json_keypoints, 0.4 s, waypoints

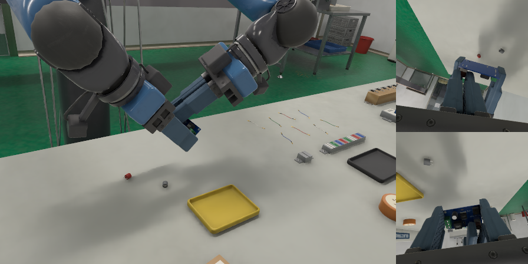R 554 -36 75, 0 70 -71, -100 0 0, 54. L 536 -22 105, -27 -69 -68, 96 -19 -19, 7. Camera 937 -281 328, -70 53 -48, 55 83 11
{"right": {"points": [553.5, -120.1, 160.8, 590.9, -35.9, 75.5, 517.2, -35.6, 75.3]}, "left": {"points": [568.5, 60.0, 186.0, 549.6, -25.0, 102.3, 523.3, -19.8, 107.4]}}

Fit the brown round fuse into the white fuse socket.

{"right": {"points": [553.8, -121.6, 162.2, 585.8, -37.0, 77.1, 522.0, -36.9, 77.1]}, "left": {"points": [568.3, 64.9, 181.2, 549.1, -19.6, 97.1, 523.8, -14.7, 102.0]}}
